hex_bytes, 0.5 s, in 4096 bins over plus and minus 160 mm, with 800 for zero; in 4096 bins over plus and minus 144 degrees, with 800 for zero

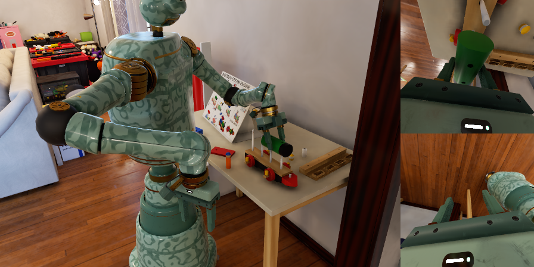R -40 530 605, 0 100 0, -85 0 53, 68. L 265 566 1060, 17 93 -32, 88 0 48, 53. Base. Camera 711, -3 43 90, 100 6 0

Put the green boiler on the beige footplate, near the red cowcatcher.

8008008008008008006118308068768018028019B8800800800
